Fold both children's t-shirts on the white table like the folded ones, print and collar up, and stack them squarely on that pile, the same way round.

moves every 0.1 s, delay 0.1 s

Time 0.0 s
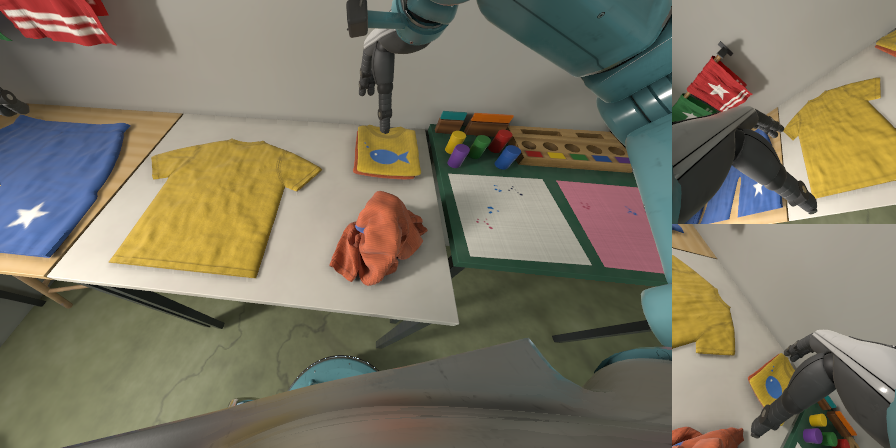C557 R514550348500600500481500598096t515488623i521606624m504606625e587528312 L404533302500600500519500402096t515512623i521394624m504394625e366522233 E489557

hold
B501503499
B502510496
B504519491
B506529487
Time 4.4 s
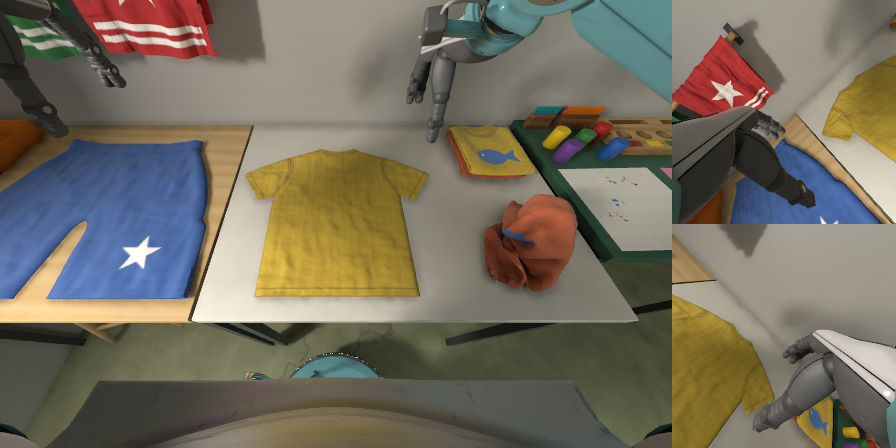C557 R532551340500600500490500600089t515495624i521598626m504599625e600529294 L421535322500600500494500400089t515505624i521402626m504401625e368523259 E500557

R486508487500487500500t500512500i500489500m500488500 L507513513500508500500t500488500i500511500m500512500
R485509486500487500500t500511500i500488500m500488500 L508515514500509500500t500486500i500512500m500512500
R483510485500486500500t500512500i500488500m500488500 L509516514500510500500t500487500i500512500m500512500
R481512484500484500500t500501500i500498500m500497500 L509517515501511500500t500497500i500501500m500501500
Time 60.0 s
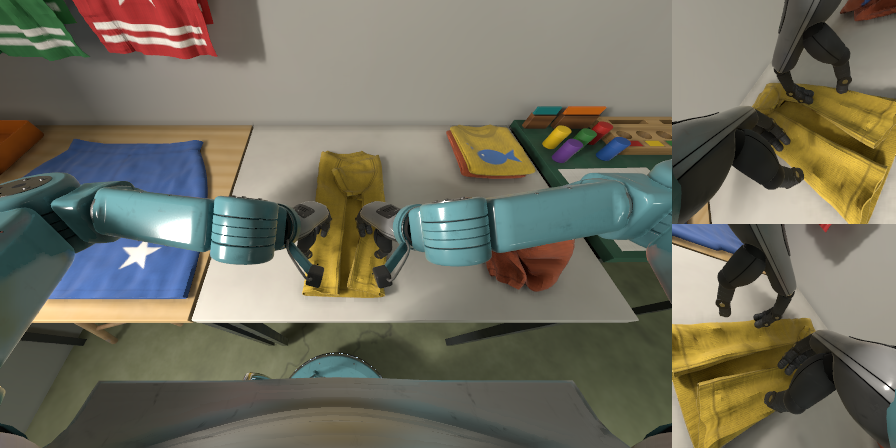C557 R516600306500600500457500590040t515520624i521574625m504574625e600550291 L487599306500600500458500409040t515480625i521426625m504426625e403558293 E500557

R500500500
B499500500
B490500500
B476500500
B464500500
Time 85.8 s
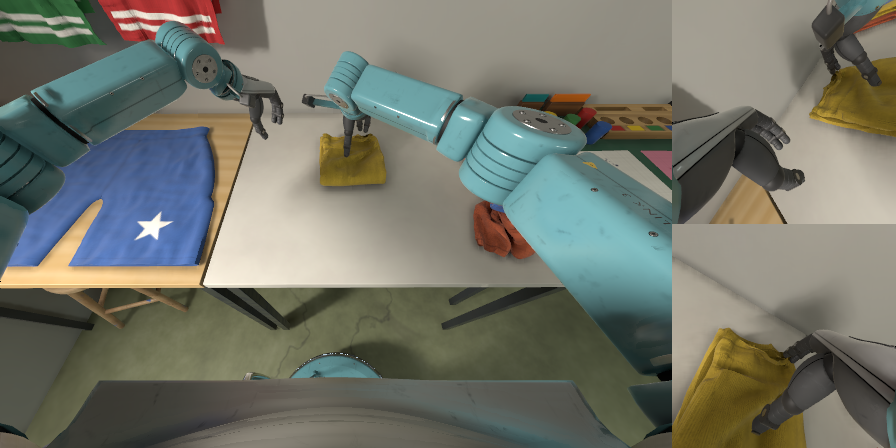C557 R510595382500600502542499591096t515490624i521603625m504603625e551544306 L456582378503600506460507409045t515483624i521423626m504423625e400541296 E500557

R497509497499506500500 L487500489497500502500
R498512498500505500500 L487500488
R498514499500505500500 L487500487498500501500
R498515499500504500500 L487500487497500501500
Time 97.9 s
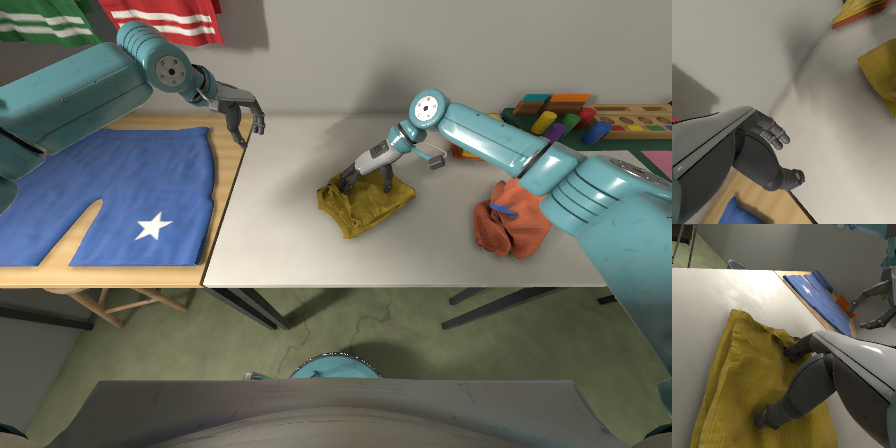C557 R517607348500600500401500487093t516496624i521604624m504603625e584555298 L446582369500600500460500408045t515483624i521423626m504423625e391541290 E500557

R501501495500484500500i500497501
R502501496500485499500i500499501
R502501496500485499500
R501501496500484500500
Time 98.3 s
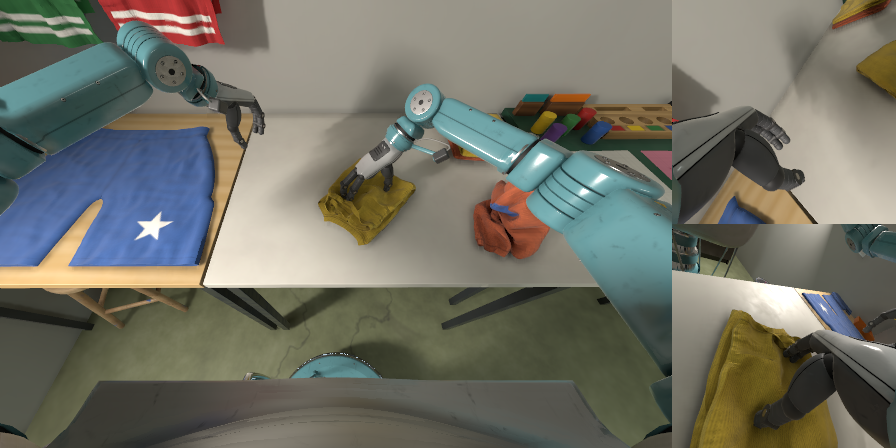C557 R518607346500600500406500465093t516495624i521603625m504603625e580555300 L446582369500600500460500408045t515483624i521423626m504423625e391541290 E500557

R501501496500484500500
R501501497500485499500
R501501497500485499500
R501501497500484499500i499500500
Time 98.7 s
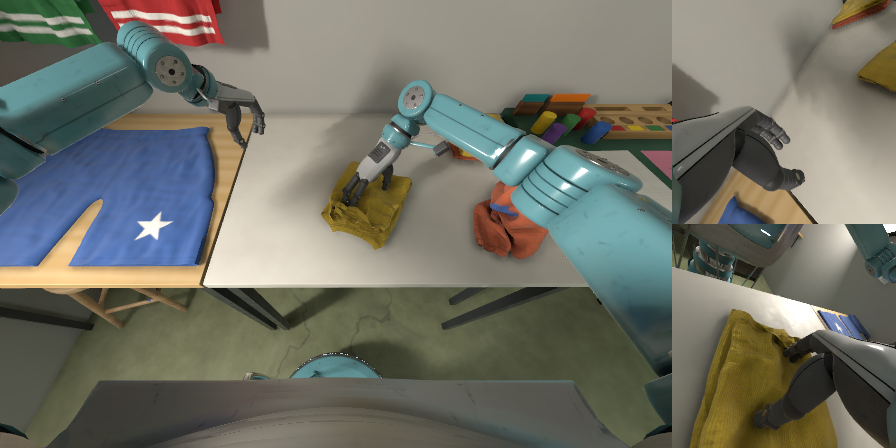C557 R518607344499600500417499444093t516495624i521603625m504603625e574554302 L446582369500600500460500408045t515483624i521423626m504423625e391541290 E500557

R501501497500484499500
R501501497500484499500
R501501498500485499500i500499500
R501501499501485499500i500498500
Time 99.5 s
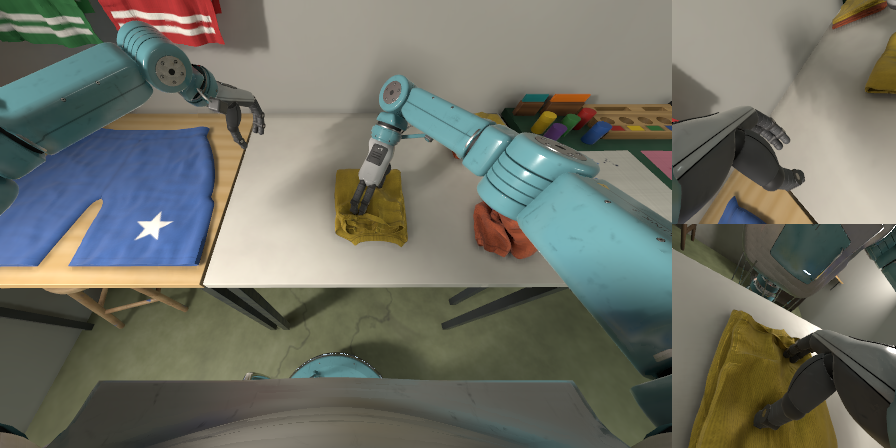C557 R519607342500600499446499416092t516495624i521601625m504602625e561551304 L446582369500600500460500408045t515483624i521423626m504423625e391541290 E500557

Ri500496501
Ri500495501
Ri500495501
Ri500495501
Rm500501501
Ri499496501
Rm500501501
Rt500500499
Ri500497501
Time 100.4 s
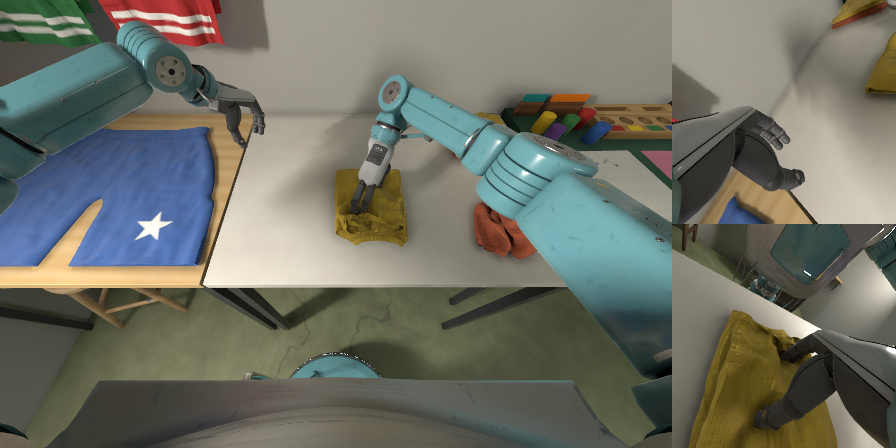C557 R519607342500600499446499416089t516495624i521595627m504603626e561551305 L446582369500600500460501408045t515483624i521423626m504423625e391541290 E500557

hold
Rm500501499
Ri500498500
Ri500499500
Ri500500499
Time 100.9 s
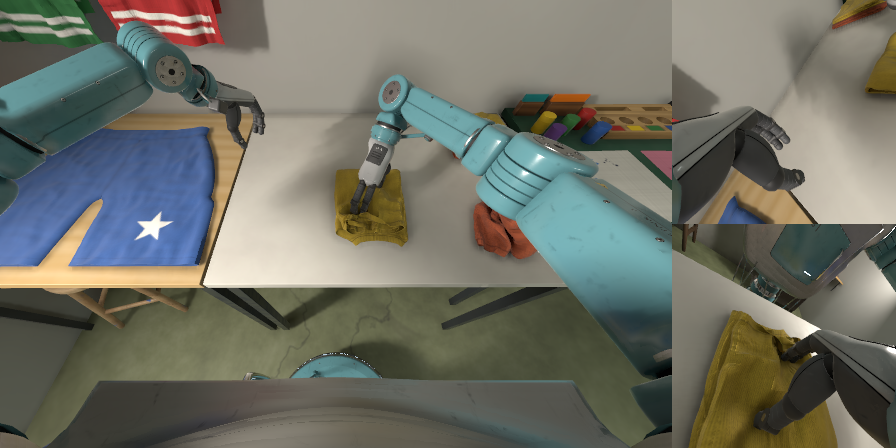C557 R519607342500600499446499416089t516494623i521594627m504603625e561551304 L446582369500600500460500408045t515483624i521423626m504423625e391541290 E500557

Ri500501500m500501500
Rt501500501
hold
Rt501501500
Rt501501500
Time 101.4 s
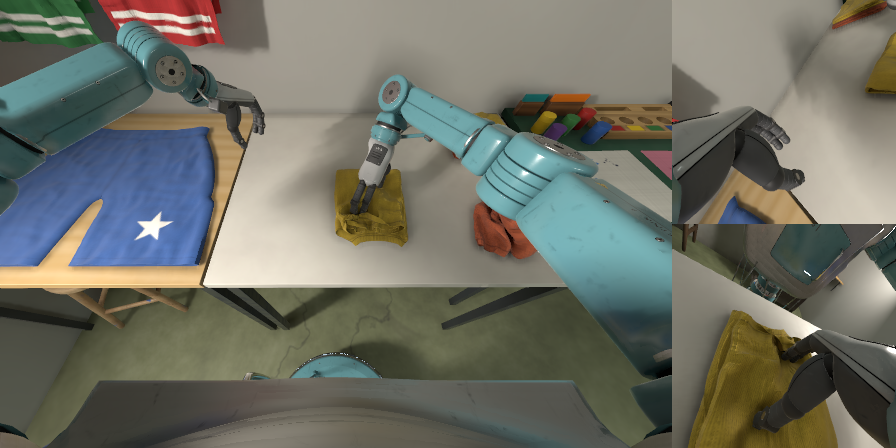C557 R519607342500600499446499416090t516494623i521596627m504604625e561551304 L446582369500600500460501408045t515483624i521423626m504423625e391541290 E500557

Ri500501500
Ri500502499
hold
Rt501500500i501503499m501500500
hold
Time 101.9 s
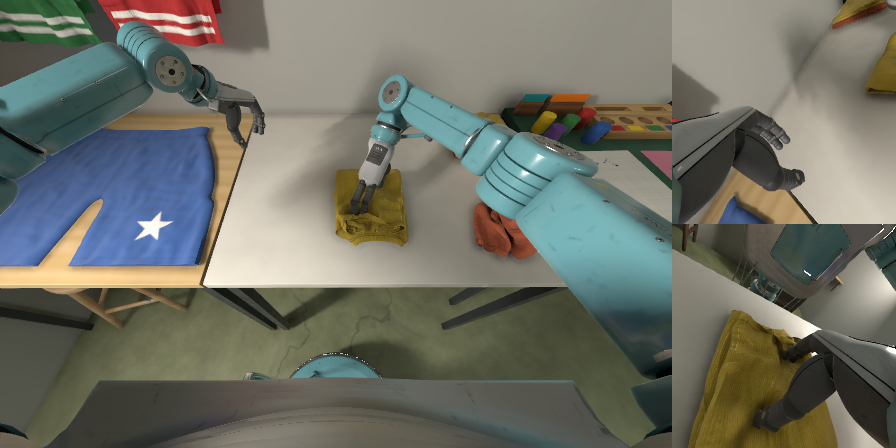C557 R519607342500600499446499416091t517495623i521597626m504604625e561551304 L446582369500600500460500408045t515483624i521423626m504423625e391541290 E500557

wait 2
Ri499500500
hold
Ri499499500m500499500
Ri500499500
hold
R501501501i500499500
Rm499499501
Ri500498501
hold
Ri500497501
hold
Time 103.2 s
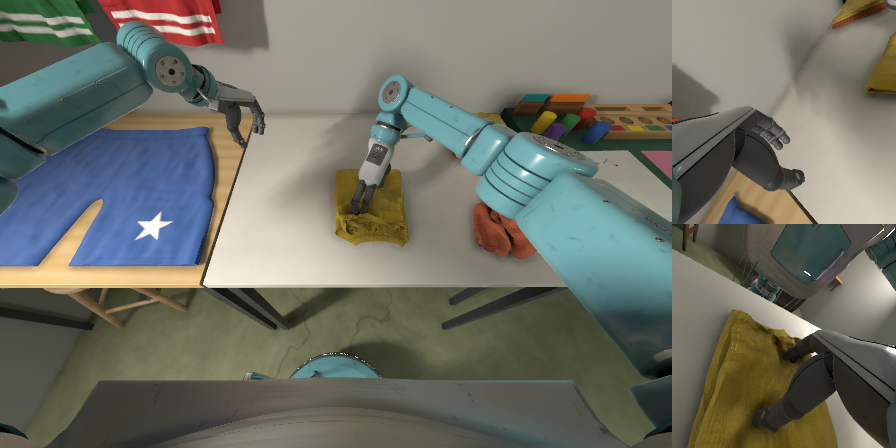C557 R519607342500600499446499416090t517495623i521597627m504603626e561551305 L446582369500600500460501408045t515483624i521423626m504423625e391541290 E500557

Ri500498500
Ri500499500
Ri500500499m501500500
hold
Rm501500499
Ri500499501
Ri500497501
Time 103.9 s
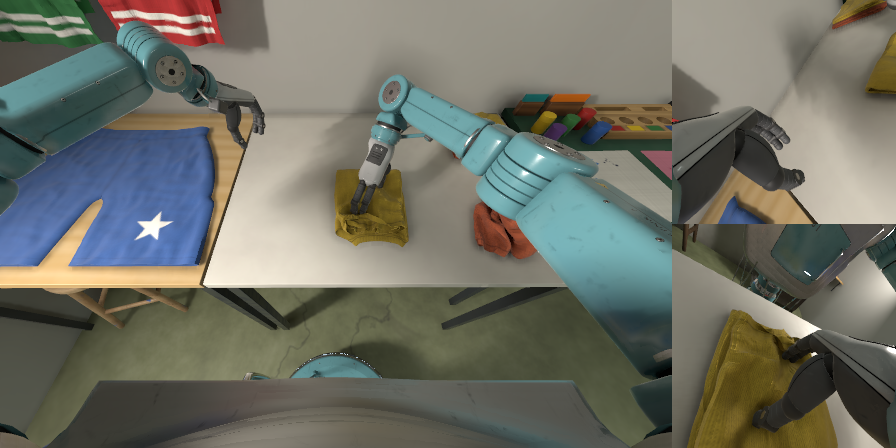C557 R519607342500600499446499416091t518495623i521597626m504603625e561551304 L446582369500600500460500408045t515483624i521423626m504423625e391541290 E500557

Rm500499500
Ri500497501
Ri500497501
hold
hold
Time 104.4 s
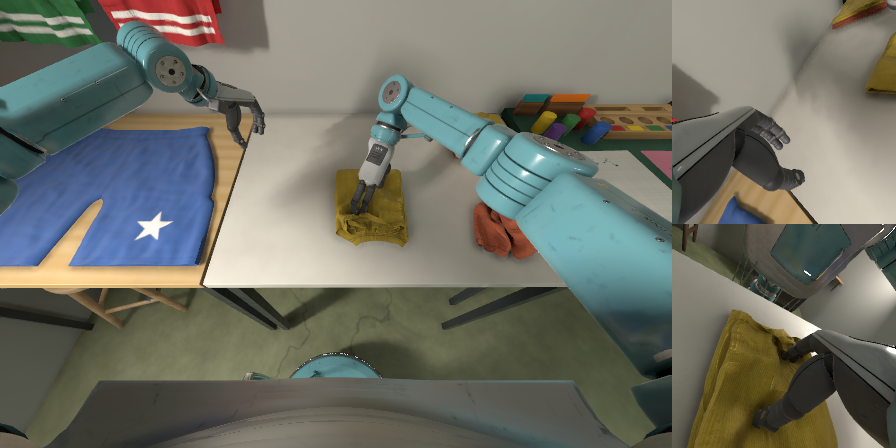C557 R519607342500600499446499416090t517495623i521595627m504603625e561551304 L446582369500600500460501408045t515483624i521423626m504423625e391541290 E500557

Ri500498500m500500501
Ri500499500
hold
Ri499500500
hold
hold
hold
R500501501
hold
hold
Ri501500500
Rm499500500
hold
hold
hold
Rm500499499
hold
hold
hold
Ri499500500
Rm501500501
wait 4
Ri500499500
hold
Rm500499500
hold
hold
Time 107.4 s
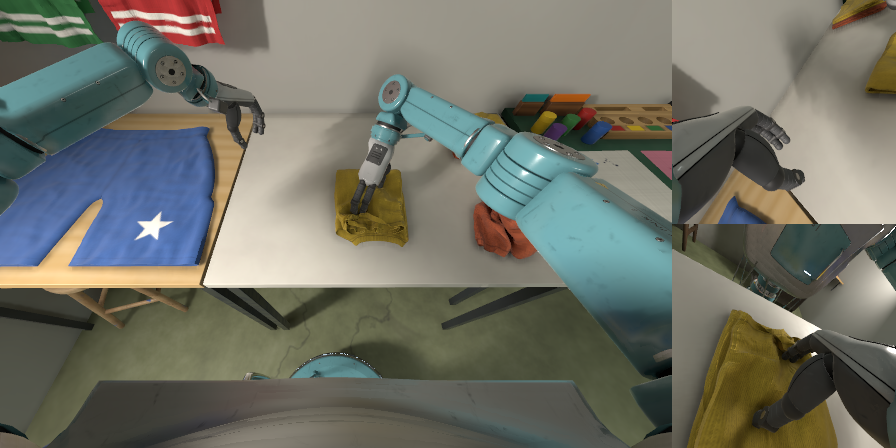C557 R519607342500600499446499416090t518495623i521596626m504603625e561551305 L446582369500600500460501408045t515483624i521423626m504423625e391541290 E500557

hold
hold
Ri500499500
hold
Ri500498501
Rm500500501
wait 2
Ri500499500
Ri500500499m499500500
Ri500501499
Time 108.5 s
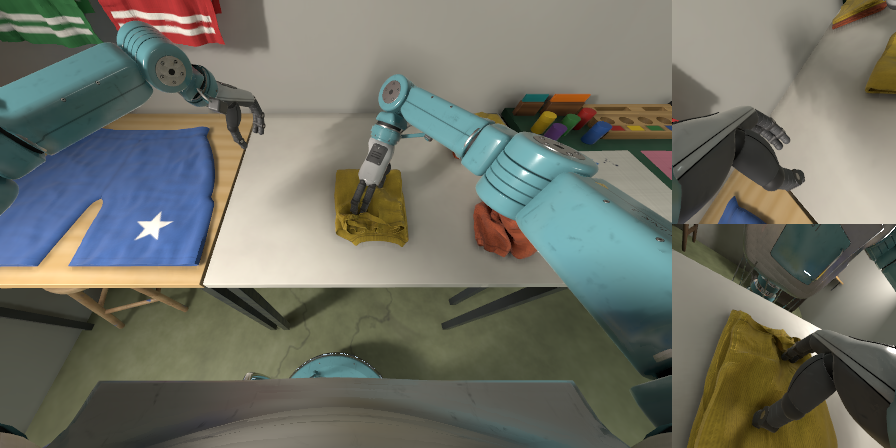C557 R519607342500600499446499416090t518495623i521595627m504603626e561551305 L446582369500600500460501408045t515483624i521423626m504423625e391541290 E500557

Rm500500499
Rm500500499
hold
Ri500499501
Ri500498501
hold
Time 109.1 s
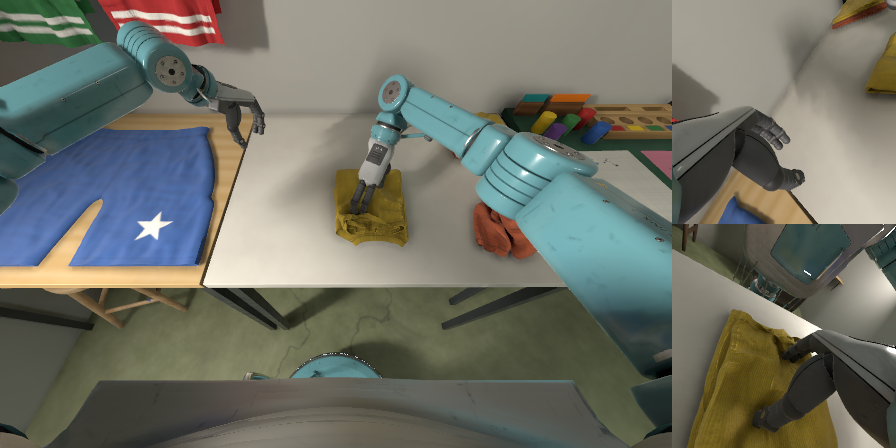C557 R519607342500600499446499416091t518495623i521597626m504604625e561551305 L446582369500600500460500408045t515483624i521423626m504423625e391541290 E500557

Ri500498500
hold
Ri500499500
hold
Rm500500501
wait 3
Ri500498500
Rt501500500m501500500
hold
Ri500498501
hold
Ri500497501
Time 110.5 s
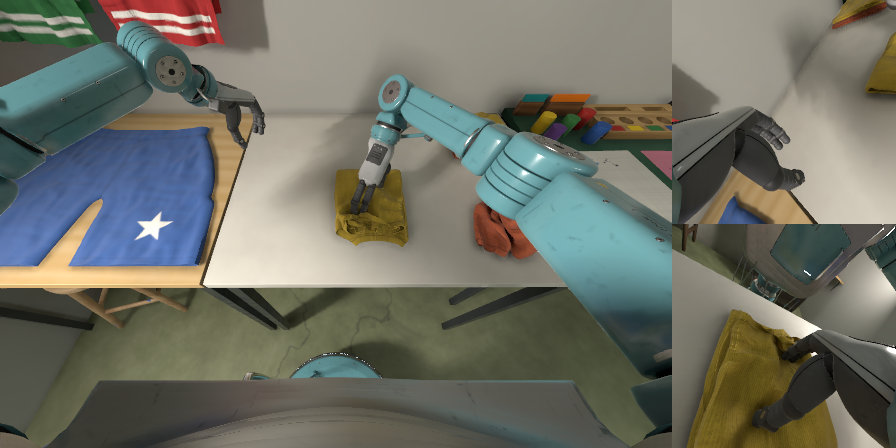C557 R519607342500600499446499416090t518495623i521596626m505603626e561551305 L446582369500600500460501408045t515483624i521423626m504423625e391541290 E500557

hold
Rm500499499
Ri500499500
hold
Rm499500500
Ri499500500
hold
Rm500500501
hold
hold
Ri501500500
hold
Ri500501500
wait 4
Ri500501499
Ri500502499
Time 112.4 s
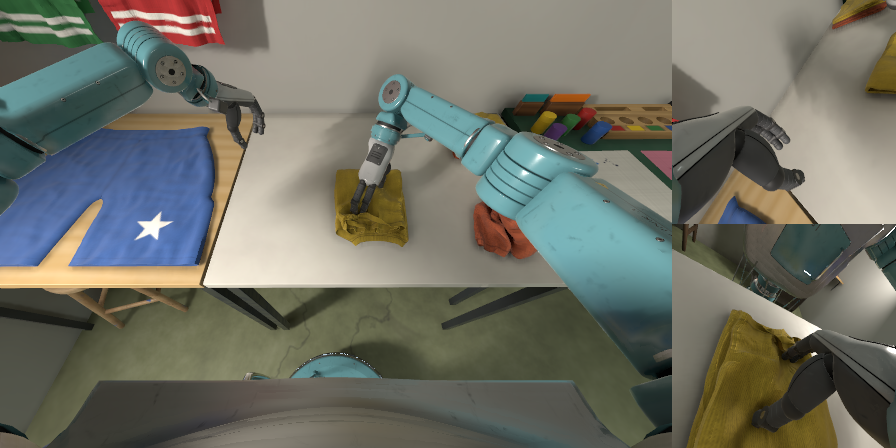C557 R519607342500600499446499416090t518495623i521596627m504604625e561551305 L446582369500600500460500408045t515483624i521423626m504423625e391541290 E500557

hold
Rt499500500
hold
Ri500499500m500499500
hold
Ri500499501
Ri500498501
hold
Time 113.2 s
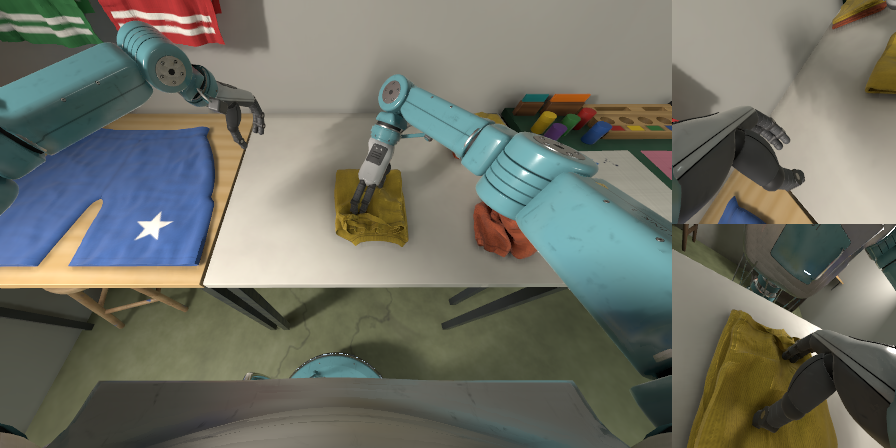C557 R519607342500600499446499416091t517495623i521597626m504603625e561551305 L446582369500600500460500408045t515483624i521423626m504423625e391541290 E500557

hold
hold
hold
Ri501500500
hold
hold
Ri500501500
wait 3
Ri499501499m500500499
hold
Ri500502499
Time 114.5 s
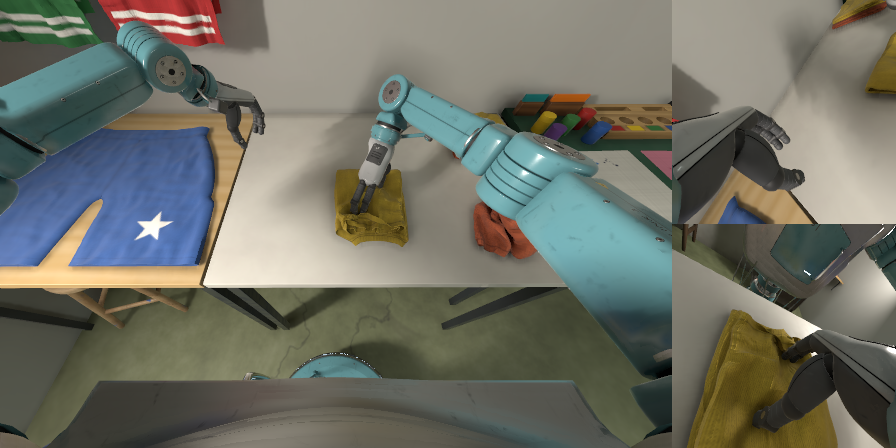C557 R519607342500600499446499416090t517495623i521597626m504603625e561551305 L446582369500600500460500408045t515483624i521423626m504423625e391541290 E500557

hold
Rm501500501
Ri500499500
hold
Ri500498501m500499501
Ri500498501
Ri500497501
R500498500500501500500 L501500500
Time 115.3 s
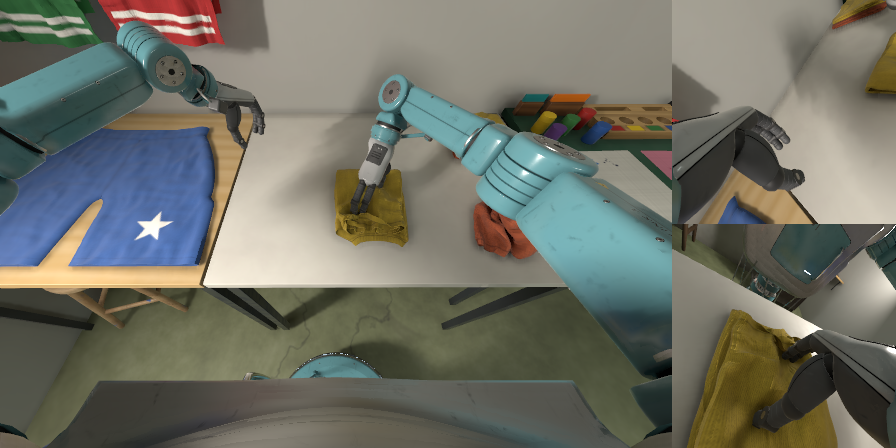C557 R519607343500600499446500416091t517495623i521597626m505604626e561551305 L446582369500600500460501408045t515483624i521423626m504423625e391541290 E500557

R501487501501503500500t501500500 L504500500
R502477502501505500500 L507500500
R502477502500507500500t498497501i500504500 L508500500500499501500
R501484501500508500500t498496501i500507499 L507500500499499501500
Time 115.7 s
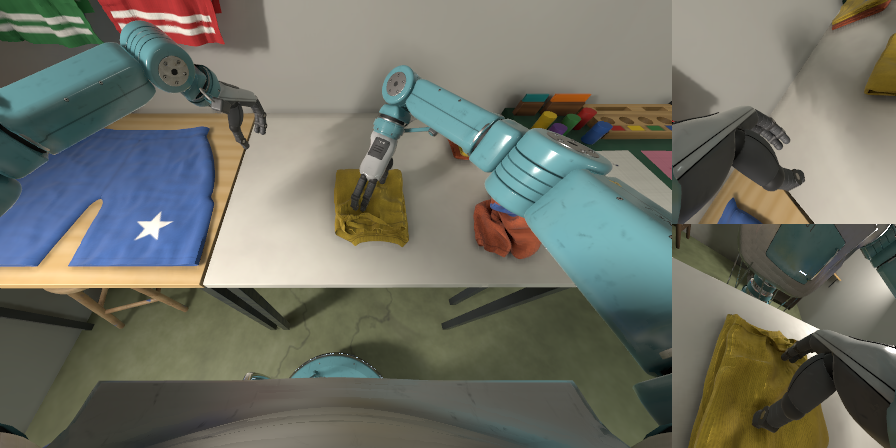C557 R519602343500600500443500418089t518495623i521595627m505603626e564549305 L448582368501600500460500408045t515483624i521423626m504423625e392541290 E500557

R501493501500505500500t498497500i500507498m500500499 L505500500
R501498500t499499500i500504499
hold
hold
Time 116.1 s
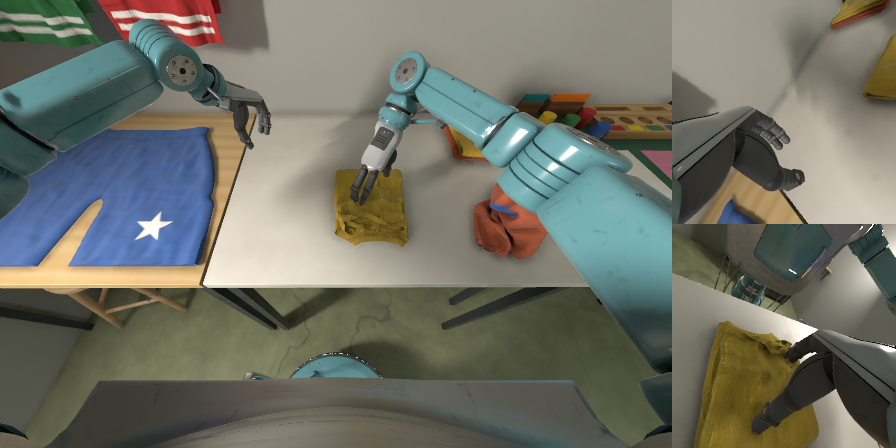C557 R520598343500600500437500423096t516490624i521600626m505603625e567548305 L450582368500600499461499408045t515483624i521423626m504423625e393540291 E500557

hold
hold
hold
R500501501
hold
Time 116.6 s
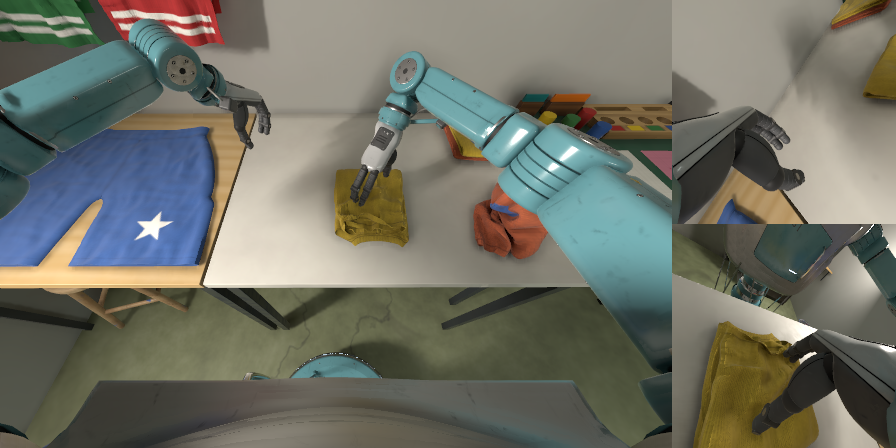C557 R520598343500600500437500423096t515491624i521603625m505603625e567548305 L450582368500600499461499408045t515483624i521423626m504423625e393540291 E500557

hold
R500499500500501499500t500501500m500499500 Lt500499500i500501500m500501500
R501496500500505499500t500507500i500495500m500493500 L504501500500499499500t500498500i500502500
R502494501500510500500t500512500i500490500m500488500 L508501500500498499500t501491499i500506499m500503499
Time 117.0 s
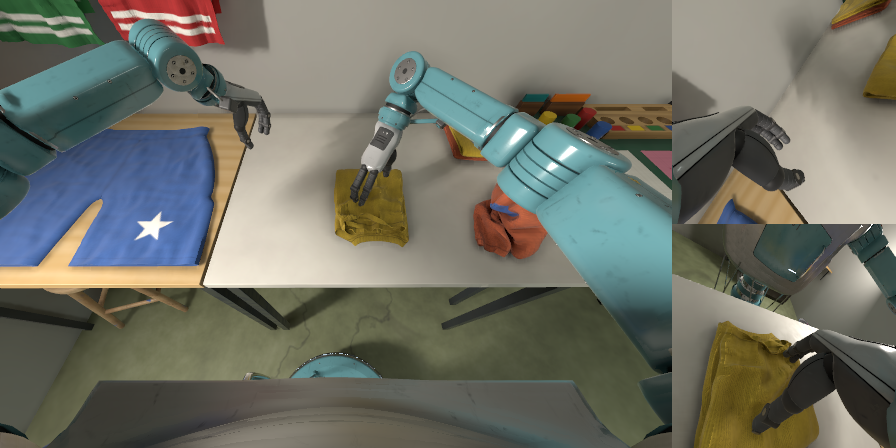C557 R520598343501600500436501424096t515491624i521603625m505603625e567548305 L450582368500600499461499408044t515483624i521424626m504423625e393540291 E500557

R503493502500512500500t500513500i500489500m500487500 L510501499499498499500t500498500i500503500m500502500e505497504
R504493503500513499500t500512500i500490499m500487500 L511501499499498500500t500494499i500504499m500502499
R505494504500514499500t500513500i500489500m500488500 L511500499t500502500i500499500m500501500
R505495504499515500500t500513500i500488500m500488500e516497497 L511501499499499500500t500502500
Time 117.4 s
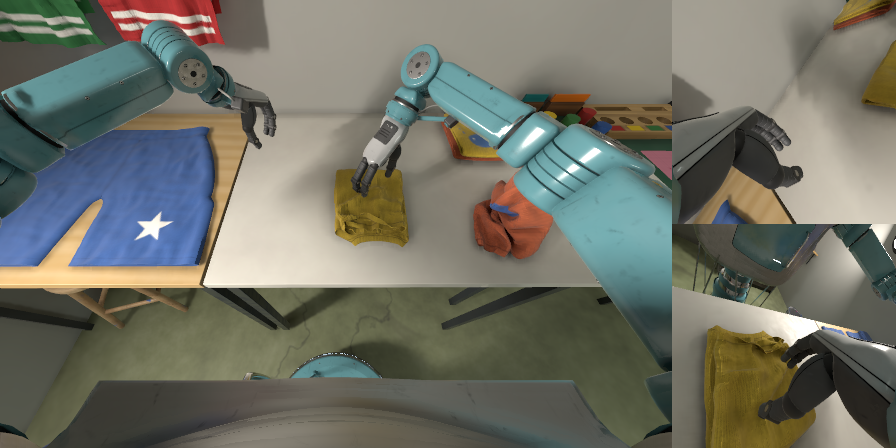C557 R521595344502600500423502436066t515506624i521589625m505587625e572548304 L454583368501600498464499407035t515477624i521428625m504426625e395540293 E500557

R506495505499516500500t500512500i500487500m500489500 L512502499499498499500m500501501
R506494505500516500500t500502500i500498500m500499500 L512502499499498499500
R506495505500516499500t501512498i500492499m500496499 L512502498499498499500
R507496505500517499500t500501500i500496500m499497500 L512502499
